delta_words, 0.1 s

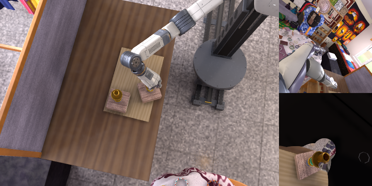R 78 1213 390, -1 100 -1, 89 0 -45, 33, tips 15 23 124, 23 71 125, 6 71 125, -10 40 66, -22 39 60. L 621 857 243, -98 20 -6, -6 2 100, 96, tips 15 12 123, 21 -106 124, 4 -106 125, -13 -107 122, -28 -104 102. Camera 1409, 2 96 26, 100 -2 0

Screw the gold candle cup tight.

R left 1 tipaway 0 close 1t499500500i500500500m500500500r500500500l500500500 L right 0
